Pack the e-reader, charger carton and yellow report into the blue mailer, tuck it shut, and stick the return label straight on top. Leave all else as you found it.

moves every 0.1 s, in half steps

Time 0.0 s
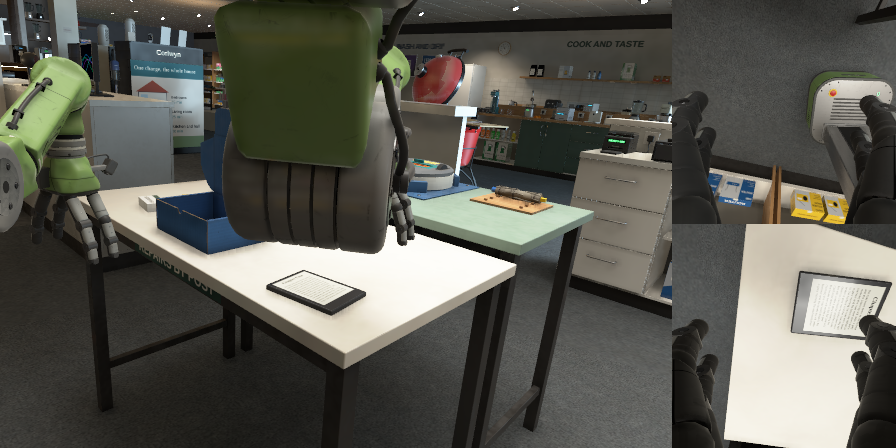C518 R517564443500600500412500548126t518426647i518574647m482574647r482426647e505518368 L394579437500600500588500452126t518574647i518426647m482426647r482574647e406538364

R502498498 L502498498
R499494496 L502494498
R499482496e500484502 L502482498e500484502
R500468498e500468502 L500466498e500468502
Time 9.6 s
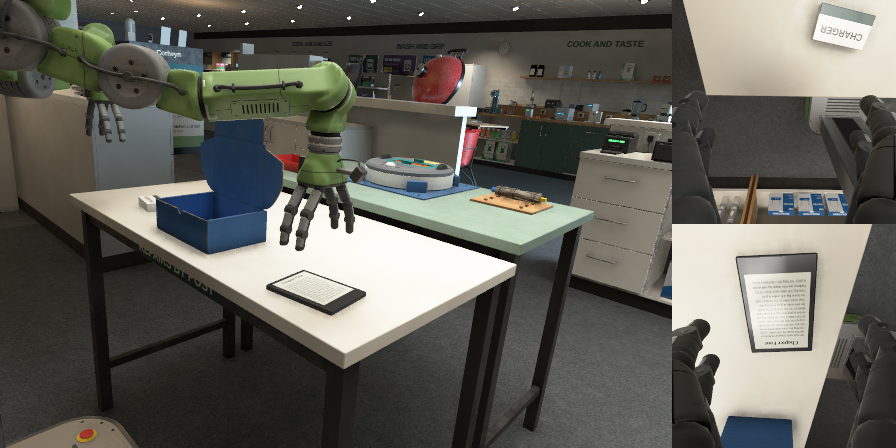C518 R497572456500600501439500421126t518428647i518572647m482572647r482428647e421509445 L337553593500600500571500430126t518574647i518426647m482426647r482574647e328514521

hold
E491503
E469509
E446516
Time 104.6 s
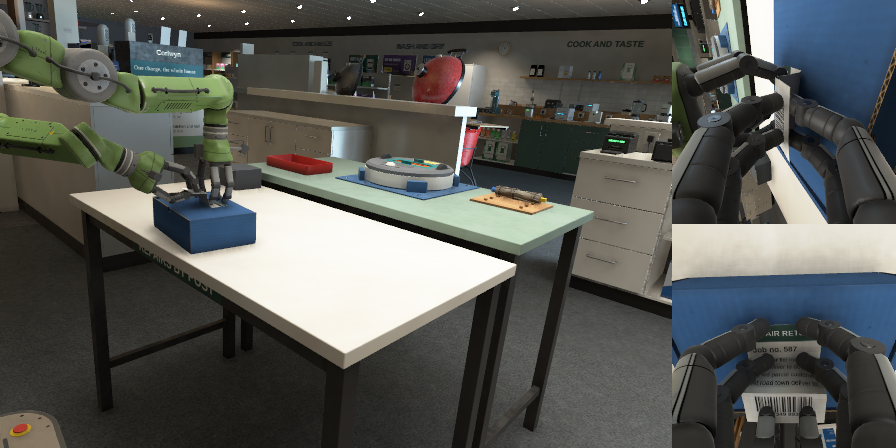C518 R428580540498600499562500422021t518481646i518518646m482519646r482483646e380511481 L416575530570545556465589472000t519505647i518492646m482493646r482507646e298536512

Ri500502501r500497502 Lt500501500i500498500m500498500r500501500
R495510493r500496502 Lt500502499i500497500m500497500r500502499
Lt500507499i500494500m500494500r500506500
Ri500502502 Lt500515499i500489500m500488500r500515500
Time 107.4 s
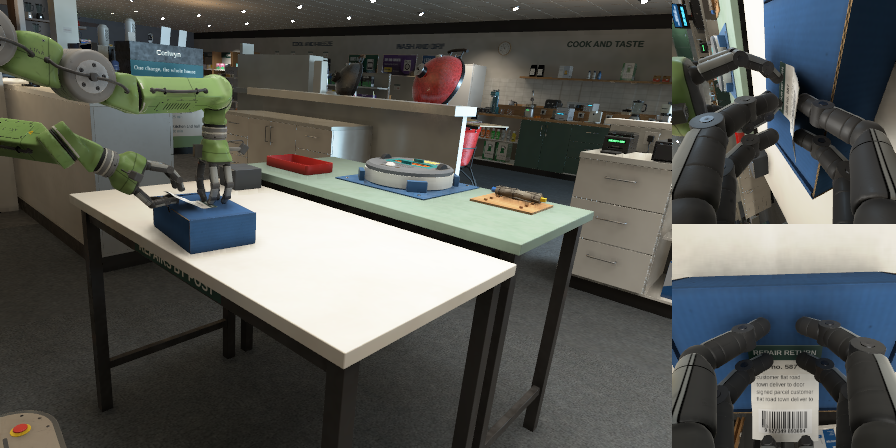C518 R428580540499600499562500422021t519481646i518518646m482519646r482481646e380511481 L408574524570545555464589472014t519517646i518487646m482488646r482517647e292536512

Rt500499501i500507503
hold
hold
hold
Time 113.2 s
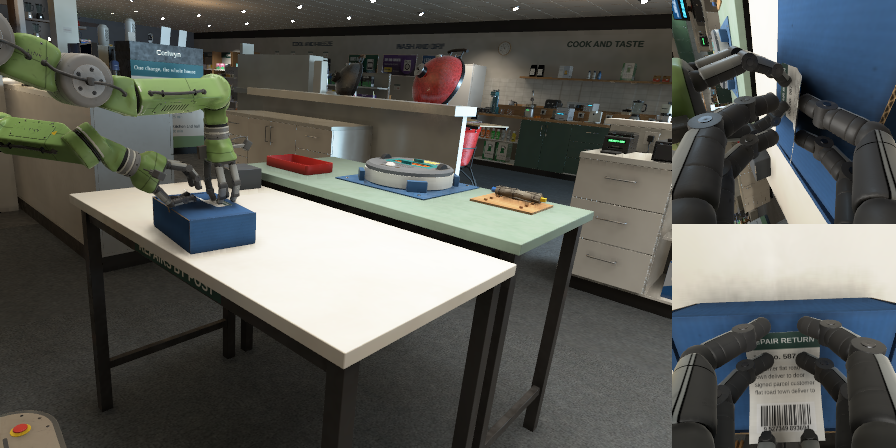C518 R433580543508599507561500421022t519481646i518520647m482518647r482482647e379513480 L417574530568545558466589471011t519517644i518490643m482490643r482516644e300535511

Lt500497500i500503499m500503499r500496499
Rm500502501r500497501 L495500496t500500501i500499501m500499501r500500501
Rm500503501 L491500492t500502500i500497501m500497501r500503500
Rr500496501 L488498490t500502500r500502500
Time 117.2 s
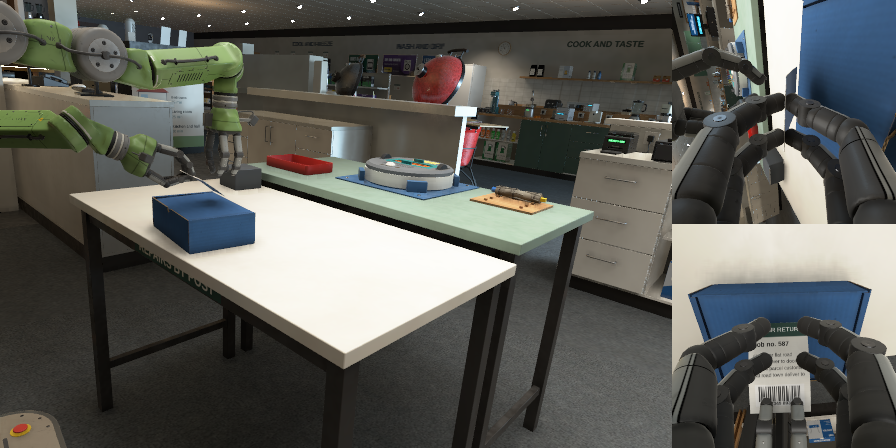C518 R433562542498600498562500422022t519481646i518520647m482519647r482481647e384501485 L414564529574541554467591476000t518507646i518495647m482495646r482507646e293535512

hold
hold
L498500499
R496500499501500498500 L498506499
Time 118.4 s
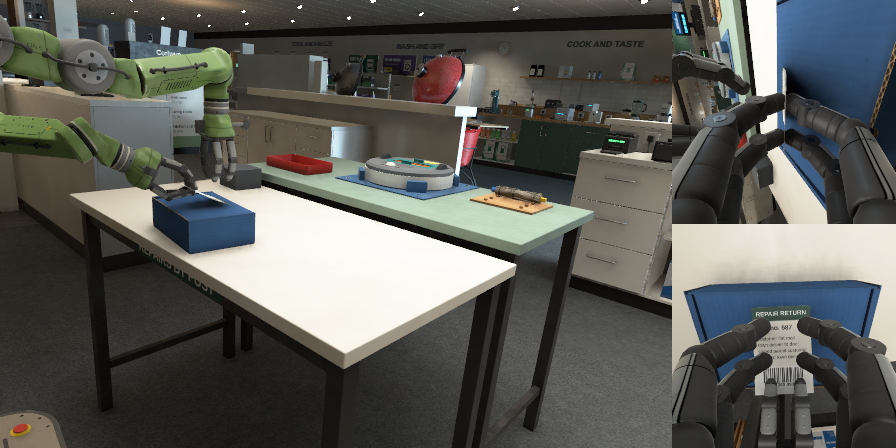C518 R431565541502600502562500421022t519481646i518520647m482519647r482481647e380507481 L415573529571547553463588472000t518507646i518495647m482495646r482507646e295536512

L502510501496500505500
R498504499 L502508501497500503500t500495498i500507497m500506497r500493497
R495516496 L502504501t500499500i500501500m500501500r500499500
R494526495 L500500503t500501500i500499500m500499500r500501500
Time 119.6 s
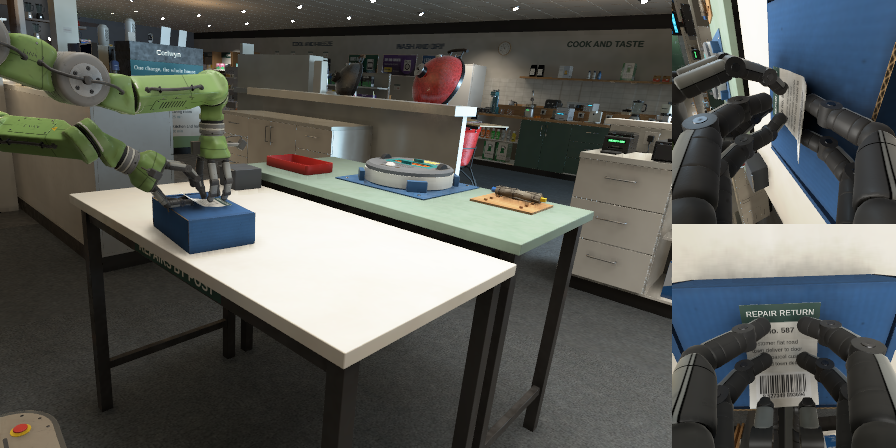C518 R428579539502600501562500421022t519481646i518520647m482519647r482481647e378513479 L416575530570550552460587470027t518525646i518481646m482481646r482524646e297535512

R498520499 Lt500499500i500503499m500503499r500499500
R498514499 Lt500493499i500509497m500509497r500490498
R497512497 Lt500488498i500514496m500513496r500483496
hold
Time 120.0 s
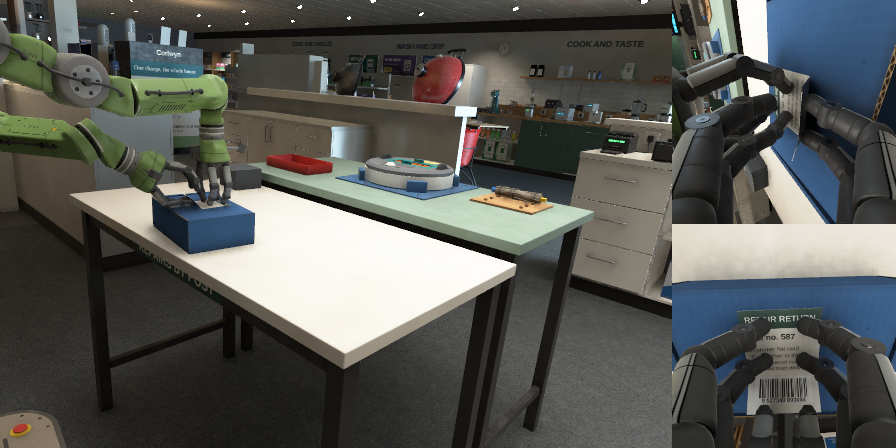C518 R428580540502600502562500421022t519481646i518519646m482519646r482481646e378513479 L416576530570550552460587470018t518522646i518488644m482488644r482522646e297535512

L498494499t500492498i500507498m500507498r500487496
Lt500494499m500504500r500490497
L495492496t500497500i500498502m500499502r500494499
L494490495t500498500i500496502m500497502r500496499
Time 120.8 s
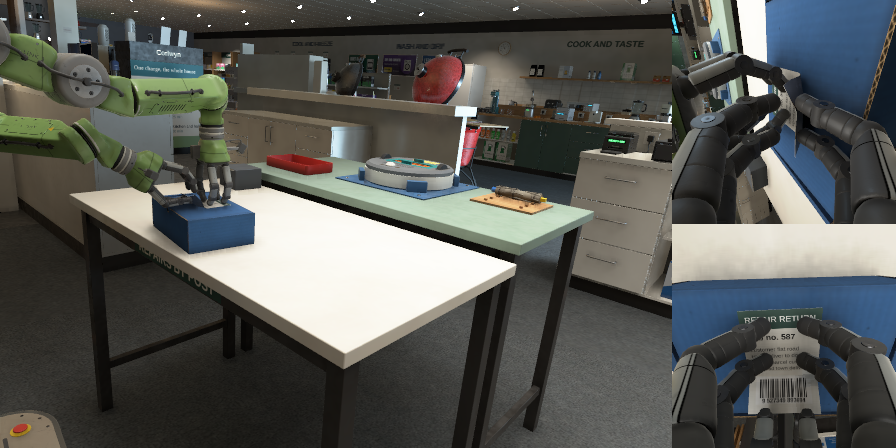C518 R428580540502600502562500421022t519481646i518519646m482519646r482481646e378513479 L415575529570549551461587470014t519518646i518487645m482487645r482522648e296536512

L489494491t500503501
L489494491
L489494491r500495497
Ri500500501m500500501r500499501 Lm500499500r500493496
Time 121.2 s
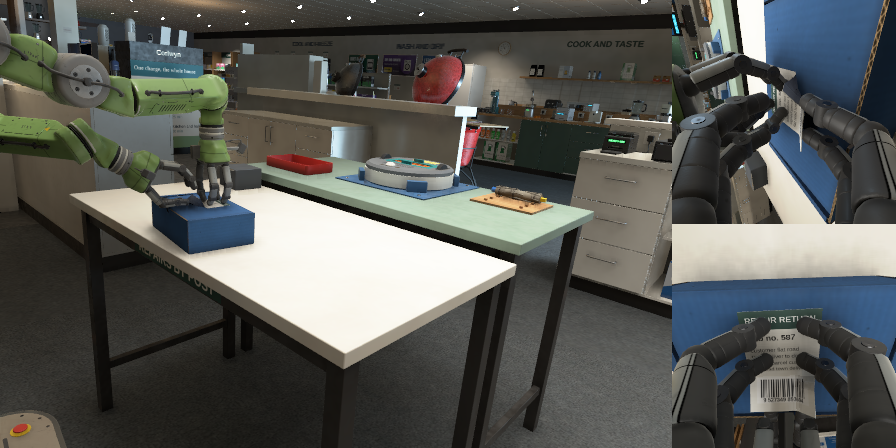C518 R428580540502600502561500421022t519481646i518519646m482519646r482482646e378513479 L413575528570549551461587471025t519521647i518480647m482480647r482526649e294536512

Ri500500501r500498501 Lm500499500r500492496
Lr500492496
hold
Ri500501501m500501501 L494500498r500499500
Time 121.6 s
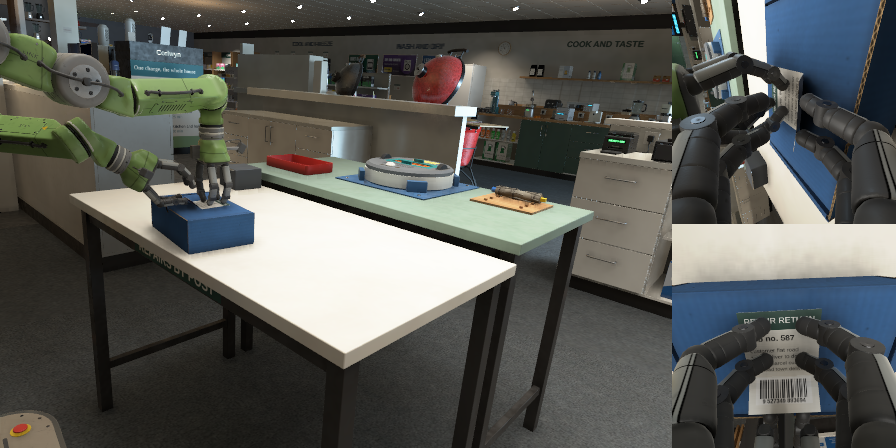C518 R428580539502600502562500421021t519481646i518518646m482518646r482481646e378513479 L413575527570549551461587470025t519521647i518480647m482479647r482519645e294536512

L494500498r500502502
Rr500498501 L491500495t500501500i500499500m500499500r500503502
Rm500502501 L491498492
Ri500502501 L489498491
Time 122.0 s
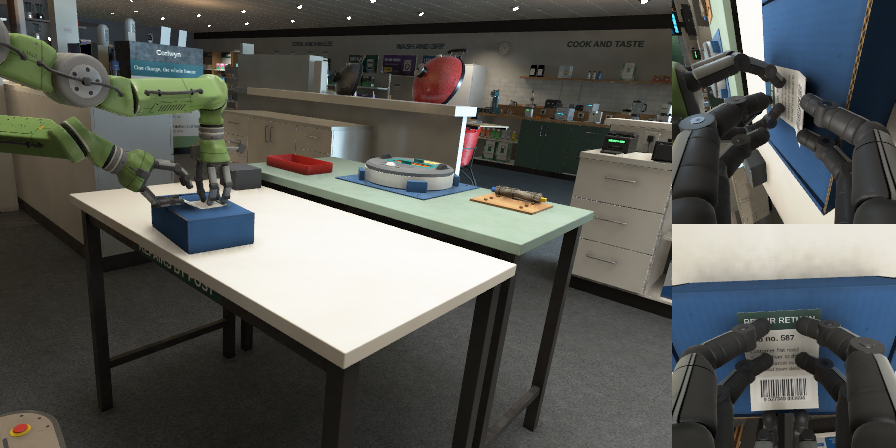C518 R428580540502600502562500421021t519481646i518518646m482518646r482481646e378513479 L411575526570549552460587470026t519522647i518479647m482479647r482521647e293536512

L489498491
L489498494i500499500r500501500
Rr500497501 L489498494
L492500494
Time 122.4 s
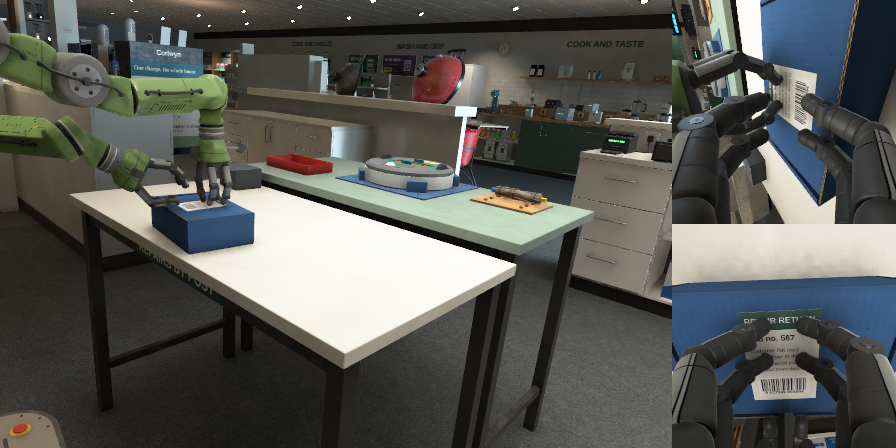C518 R428580540502600502562500421021t519481646i518518646m482518646r482481646e378513479 L409574525570549552460587470027t519522647i518478647m482478647r482522647e291536513

Ri500503501 L495500496
Rm500503501
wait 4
L500500500
L502500501
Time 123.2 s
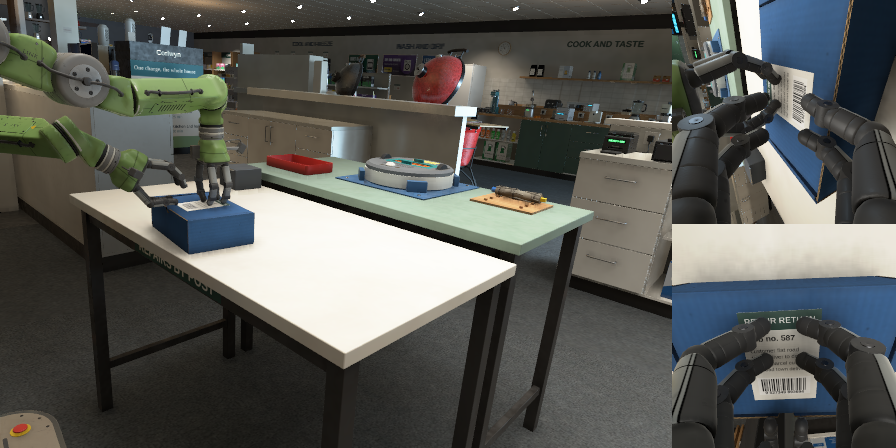C518 R428580540502600502562500421021t519481646i518518646m482519646r482482646e378513479 L408574524570549552460587470028t519522647i518478647m482478647r482522647e291536513

Ri500503502r500496502
hold
Ri500504502
R500510497m500503501 L496498499
R500500497 L467492499
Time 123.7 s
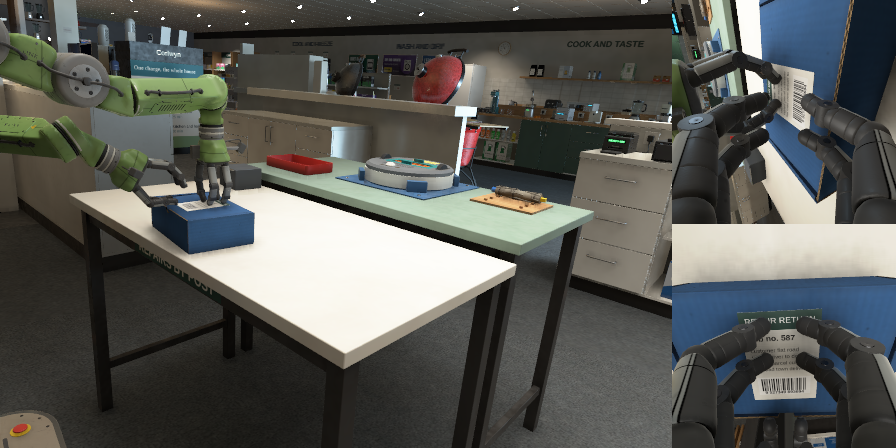C518 R428580540502600502562500421021t519481646i518518647m482519647r482482647e378513479 L408574525570549552460587470028t519522647i518478647m482478647r482522647e291536513

R498488496r500495501 L435486501
R489480491r500496501 L421480521
R477480484i500500499m500499499r500500499 L424476544500500500500
R466488475i500498498m500498499r500503499 L427476559
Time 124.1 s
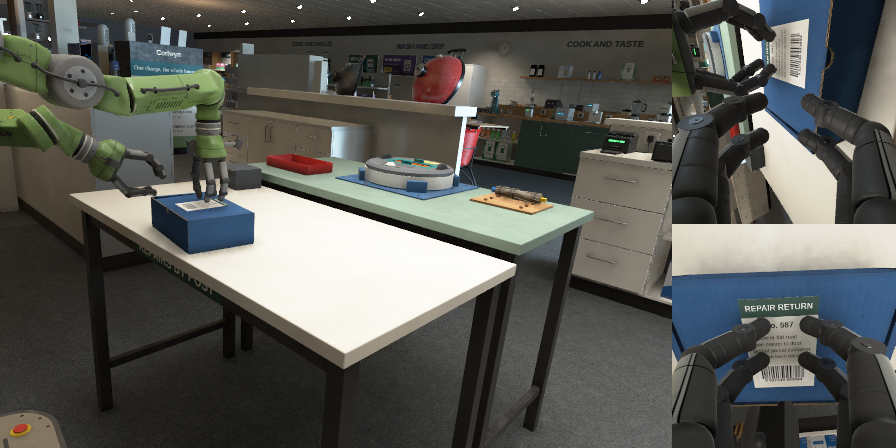C518 R426577537502600502562500421024t519481646i518521648m482521647r482478647e376514477 L392570531570550551460587470028t519522647i518478647m482478647r482522647e276535517

R460496470i500497499 L430476565
R461502469 L433476567
R467506474i500499500 L439478564
R480510484 L459486541
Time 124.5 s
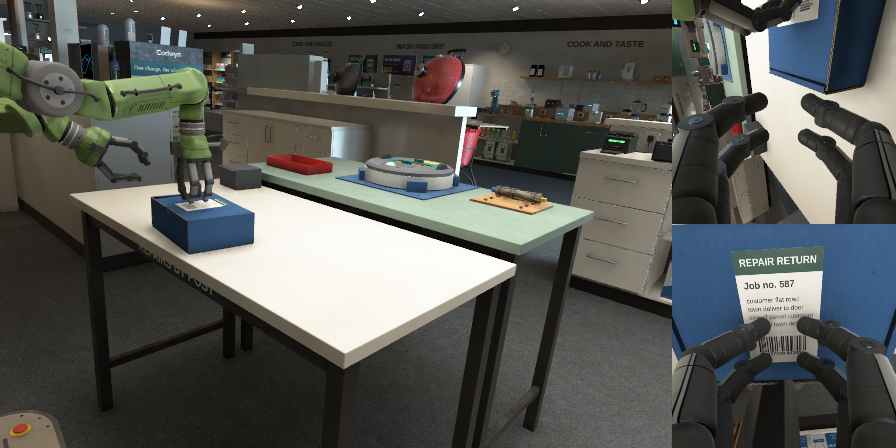C518 R418578532502600502562500421022t519481646i518519647m482520646r482480647e370518470 L379565544570550551460587470028t519522647i518478647m482478647r482522647e259531517

R492516494
R500520497
R501520498 L501500498
R500512497
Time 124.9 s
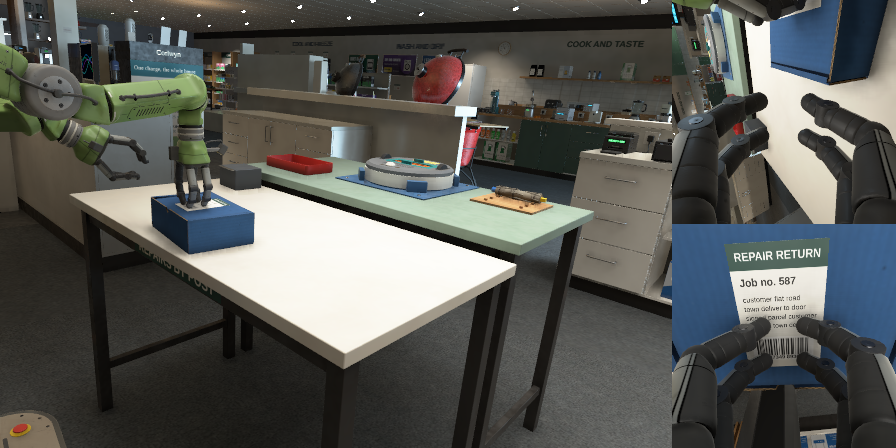C518 R418581532502600502562500421021t519481646i518519646m482519646r482481646e369519470 L378565545570550551460587470028t519522647i518478647m482478647r482522647e257530516

R498506496
R500478497497500503500
R504446495495500506500
R517430488496500505500
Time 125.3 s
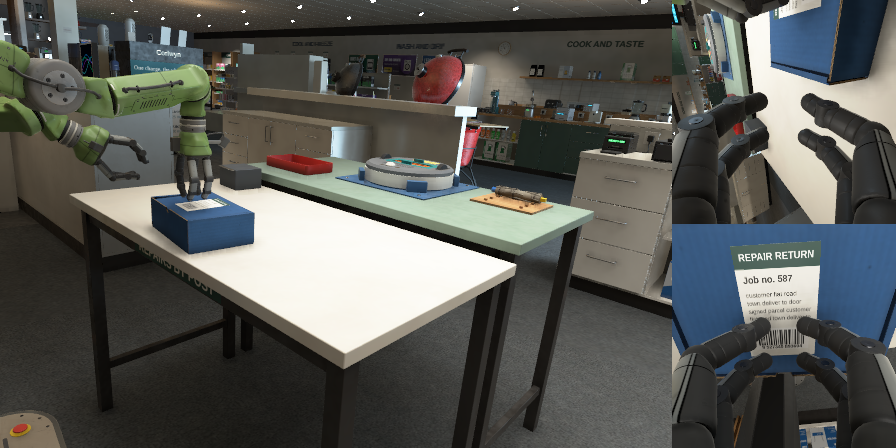C518 R419574531500600500562500421022t519481646i518519647m482519646r482481647e370516471 L378565545570550551460587470028t519522647i518478647m482478647r482522647e257530516

R527438473496500505500
R542450457
R558458444
R563466438
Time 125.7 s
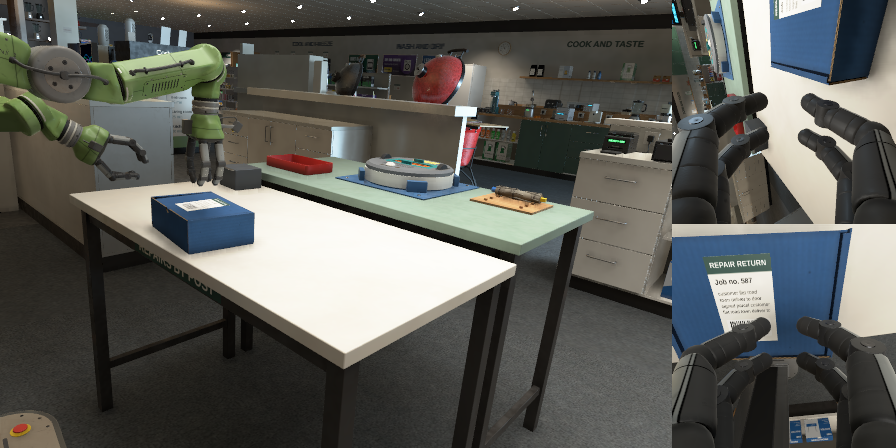C518 R429564522498600499562500421022t519481646i518519647m482519646r482481647e375511469 L378565545570550551460587470028t519522647i518478647m482478647r482522647e257530516

R560468441
R538480462
R515490484
hold
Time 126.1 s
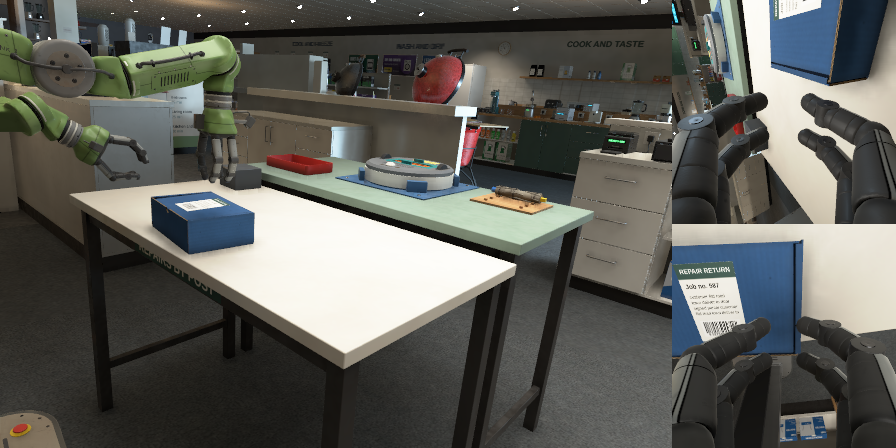C518 R436561515498600499562500421022t519481646i518519647m482519646r482481647e378508466 L378565545570550551460587470028t519522647i518478647m482478647r482522647e257530516

hold
hold
hold
hold
hold
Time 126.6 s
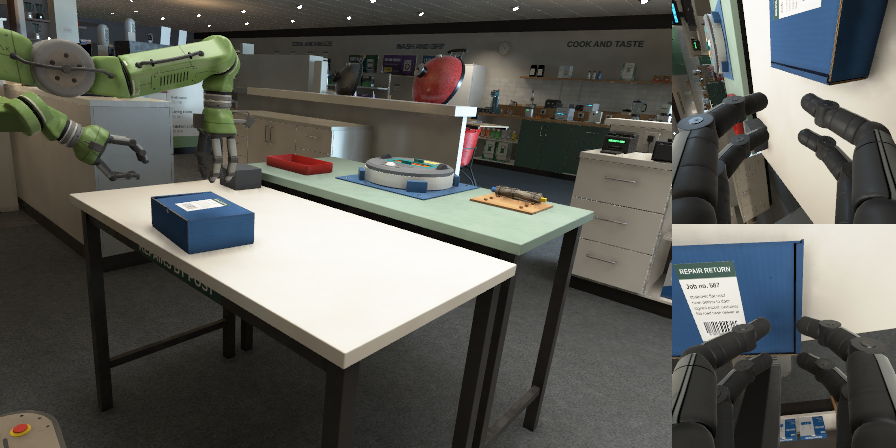C518 R436561515498600498562500421022t519481646i518519647m482519646r482481647e378508467 L378565545570550551460587470028t519522647i518478647m482478647r482522647e257530516

hold
hold
hold
hold
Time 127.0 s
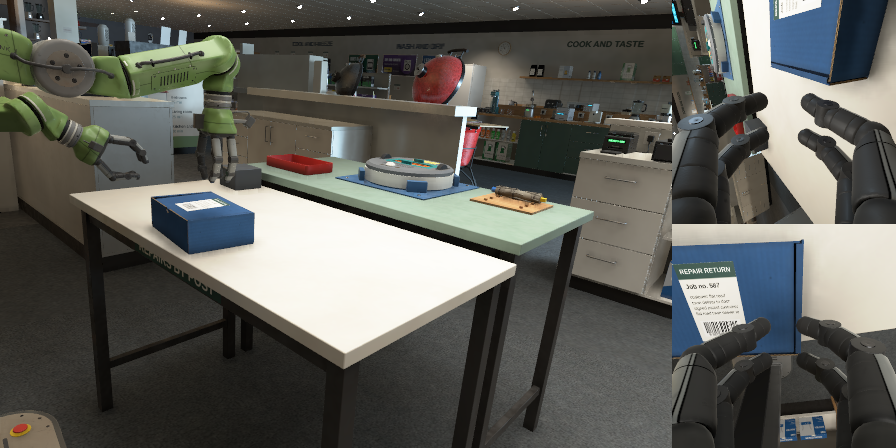C518 R436561515498600498562500421022t519481646i518519647m482519646r482481647e378508467 L378565545570550551460587470028t519522647i518478647m482478647r482522647e257530516

hold
hold
hold
hold
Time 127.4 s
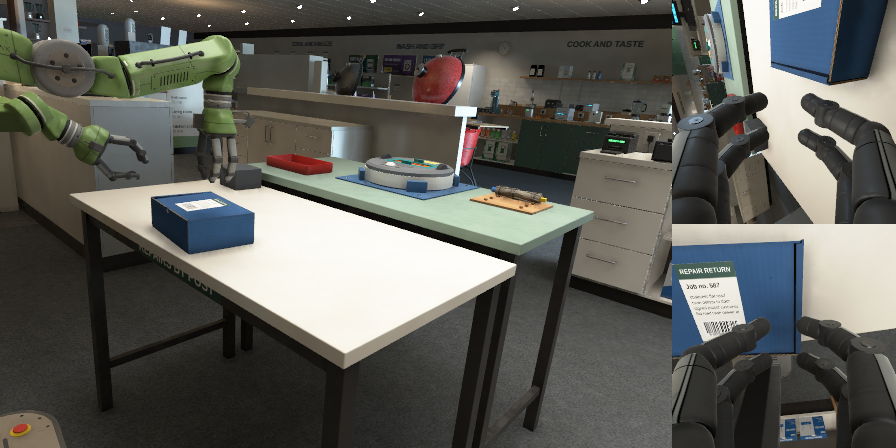C518 R436561515498600498562500421022t519481646i518519647m482519646r482481647e378508467 L378565545570550551460587470028t519522647i518478647m482478647r482522647e257530516

done
